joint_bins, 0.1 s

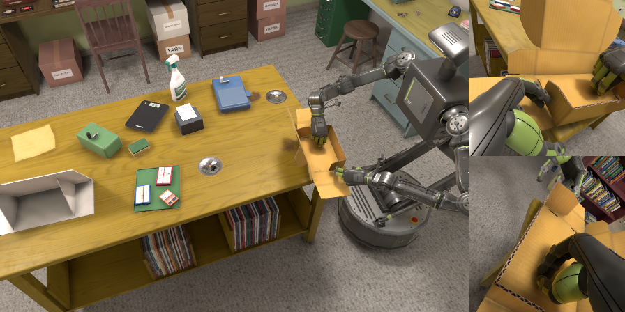R joints 45 27 -40 91 74 -83 -44, 481 -79 776, 2 1 -100, 9 100 1, 1, tips 16 41 122, 23 57 124, 6 57 125, -10 40 64, -21 40 58. L joints 36 64 -59 115 77 -23 48, 433 124 797, -10 -78 -62, -99 13 0, 62, tips 15 -8 124, 23 -85 125, 7 -86 125, -10 -41 66, -21 -39 60. Torso joints 313. Base. Camera 1103 1046 2125, -11 -64 -76, -98 20 -3

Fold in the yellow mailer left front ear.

128 128 128 128 128 128 128 24 128 128 128 128 128 128 128 128 128 128 128 128 128 128 128 125 124 131 131 111 124 144 167 128 128 128 128 128 128 128 128 128 128 128 128 128 128 128 128 128 128 128
